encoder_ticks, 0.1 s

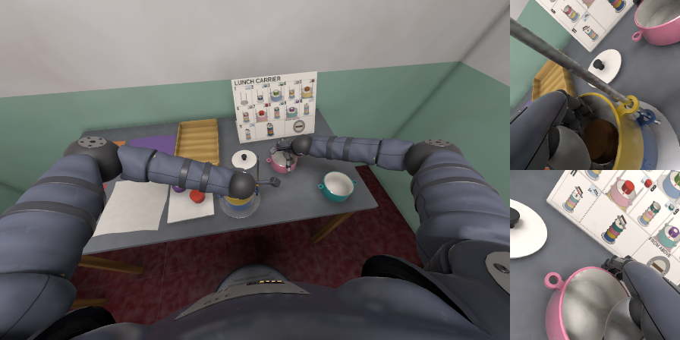R joints 67 44 -97 89 36 -47 68, 603 -216 41, 0 0 -100, 100 4 0, 96, tips 14 -35 107, 21 123 113, 4 123 114, -13 123 111, -29 120 90. L joints 79 12 -112 109 36 -88 106, 452 1 83, 0 13 -99, -100 -1 0, 44, tips 15 -6 124, 15 -87 126, 6 -43 72, -10 -40 62, -21 -39 56. Torso joints 737. Base. Head -9 54. Camera 122 -11 658, 58 -9 -81, -15 -99 0
2813,2550,949,3065,2457,1511,2822,96,14,-35,107,21,123,113,4,123,114,-13,123,111,-29,120,90,2942,2190,773,3285,2460,1049,3254,44,15,-6,124,15,-87,126,6,-43,72,-10,-40,62,-21,-39,56,737,0,0,2048,1950,2667

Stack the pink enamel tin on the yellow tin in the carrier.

2812,2550,950,3065,2454,1512,2824,96,13,-34,108,21,122,114,4,124,114,-13,124,111,-29,119,90,2942,2190,774,3284,2460,1049,3254,45,15,-6,124,15,-87,126,6,-43,74,-10,-39,65,-21,-38,58,737,0,0,2048,1950,2666
